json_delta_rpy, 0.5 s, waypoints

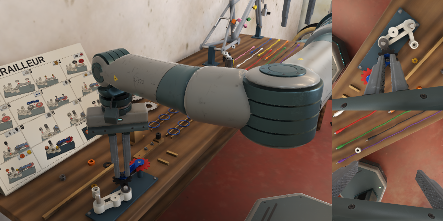R 326 -500 1009, 0 0 -100, -56 -83 0, 128. L 424 635 849, 0 0 -100, 71 70 0, 12. Base. Camera 3 1075 1323, 49 -74 -46, -83 -56 0

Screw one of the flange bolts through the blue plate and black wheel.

{"right": {"position": {"x": 0.1, "y": 0.1, "z": 0.0}}, "left": {"position": {"x": -0.5, "y": 0.3, "z": 0.0}, "rotation": {"roll": 0.2, "pitch": -0.3, "yaw": -6.2}, "grip": 0.00}, "base": {"forward": 0.0, "left": 0.1, "turn_left": 0.0}}
